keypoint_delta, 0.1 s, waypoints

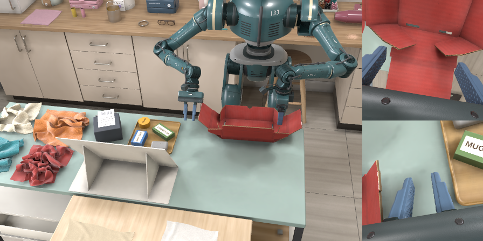R -38 1200 1374, -12 74 -66, -98 0 17, 26. L 357 1156 1323, 0 100 -2, 21 2 98, 100. Base. Camera 1273, -4 66 75, 100 6 0

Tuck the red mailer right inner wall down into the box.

R500500499 L499505500500499500501499500 B500500500
